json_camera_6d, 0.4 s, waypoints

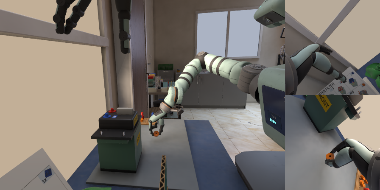R 64 181 820, 4 97 25, -99 7 -11, 10, tips 13 23 104, 13 55 105, 5 37 54. L -72 -88 263, -30 92 26, 94 33 -7, 81, tips 13 10 103, 18 -89 104, 3 -90 105. Base. Camera 413, -4 -98 -22
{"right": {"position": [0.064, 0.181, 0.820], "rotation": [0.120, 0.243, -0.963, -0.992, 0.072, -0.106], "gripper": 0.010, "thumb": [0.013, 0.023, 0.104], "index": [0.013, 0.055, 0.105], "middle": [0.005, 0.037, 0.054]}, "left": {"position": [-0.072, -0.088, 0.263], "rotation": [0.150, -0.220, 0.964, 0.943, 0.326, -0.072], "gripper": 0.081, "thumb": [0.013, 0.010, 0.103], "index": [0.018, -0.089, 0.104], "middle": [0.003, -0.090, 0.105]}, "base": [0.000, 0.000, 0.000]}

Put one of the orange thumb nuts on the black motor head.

{"right": {"position": [0.065, 0.189, 0.824], "rotation": [0.098, -0.190, -0.977, -0.991, 0.069, -0.113], "gripper": 0.000, "thumb": [0.014, 0.034, 0.101], "index": [0.015, 0.043, 0.102], "middle": [0.005, 0.038, 0.053]}, "left": {"position": [-0.072, -0.088, 0.263], "rotation": [0.150, -0.220, 0.964, 0.942, 0.327, -0.072], "gripper": 0.081, "thumb": [0.013, 0.010, 0.103], "index": [0.018, -0.089, 0.104], "middle": [0.003, -0.090, 0.105]}, "base": [0.000, 0.000, 0.000]}
